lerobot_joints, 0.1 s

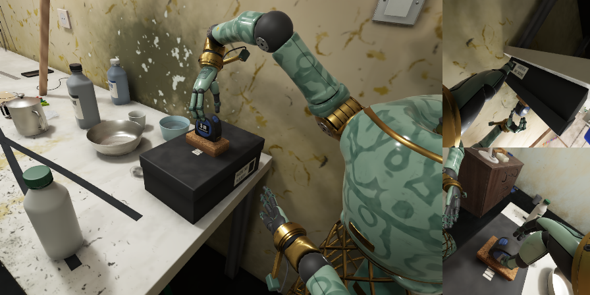R joints 137 15 -74 82 -116 101 68, 306 -379 961, -18 18 -97, 84 54 -6, 49, tips 13 8 104, 17 70 105, 4 70 105. L joints 75 10 58 111 -66 30 -150, 279 -173 830, 62 -78 7, 75 62 23, 24, tips 47 -87 62, 22 -119 83, 4 -128 85. Torso joints 582. Camera 496 181 1235, -32 -78 -54, -94 34 7
{"right_j1.pos": 137.0, "right_j2.pos": 15.0, "right_j3.pos": -74.2, "right_j4.pos": 82.5, "right_j5.pos": -116.2, "right_j6.pos": 100.6, "right_j7.pos": 67.8, "right_grip.pos": 61, "right_thumb_x.pos": 12.6, "right_thumb_y.pos": 8.1, "right_thumb_z.pos": 104.2, "right_index_x.pos": 17.4, "right_index_y.pos": 69.6, "right_index_z.pos": 105.4, "right_middle_x.pos": 3.8, "right_middle_y.pos": 69.7, "right_middle_z.pos": 104.8, "left_j1.pos": 75.1, "left_j2.pos": 9.8, "left_j3.pos": 58.4, "left_j4.pos": 110.7, "left_j5.pos": -65.5, "left_j6.pos": 30.4, "left_j7.pos": -149.8, "left_grip.pos": 29, "left_thumb_x.pos": 47.0, "left_thumb_y.pos": -87.4, "left_thumb_z.pos": 62.1, "left_index_x.pos": 22.3, "left_index_y.pos": -119.2, "left_index_z.pos": 83.3, "left_middle_x.pos": 3.7, "left_middle_y.pos": -128.5, "left_middle_z.pos": 85.3, "t1.pos": 582.3}

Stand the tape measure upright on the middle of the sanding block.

{"right_j1.pos": 144.1, "right_j2.pos": 12.1, "right_j3.pos": -75.3, "right_j4.pos": 83.3, "right_j5.pos": -121.3, "right_j6.pos": 102.7, "right_j7.pos": 71.1, "right_grip.pos": 60, "right_thumb_x.pos": 12.7, "right_thumb_y.pos": 8.3, "right_thumb_z.pos": 104.3, "right_index_x.pos": 17.3, "right_index_y.pos": 69.1, "right_index_z.pos": 105.5, "right_middle_x.pos": 3.8, "right_middle_y.pos": 70.0, "right_middle_z.pos": 104.9, "left_j1.pos": 75.1, "left_j2.pos": 9.8, "left_j3.pos": 58.4, "left_j4.pos": 110.8, "left_j5.pos": -65.4, "left_j6.pos": 30.4, "left_j7.pos": -149.9, "left_grip.pos": 30, "left_thumb_x.pos": 47.1, "left_thumb_y.pos": -87.6, "left_thumb_z.pos": 62.2, "left_index_x.pos": 22.5, "left_index_y.pos": -121.1, "left_index_z.pos": 80.2, "left_middle_x.pos": 3.7, "left_middle_y.pos": -128.7, "left_middle_z.pos": 85.0, "t1.pos": 582.0}
